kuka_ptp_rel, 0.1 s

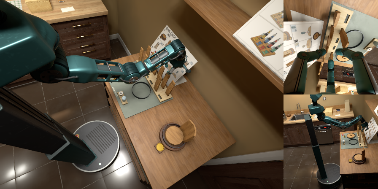R joints 23 54 66 4 -83 -163, 652 -193 245, 6 24 -97, -83 55 8, 31, tips 0 -24 152, 21 12 152, -21 12 152. Torso joints 811. Base. Camera 34 -405 925, 43 26 -86, 68 -72 12

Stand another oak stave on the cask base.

PTP_REL {A1 -2.03, A2 -0.98, A3 0.73, A4 1.15, A5 2.08, A6 -0.34}
GRIP(31.5)
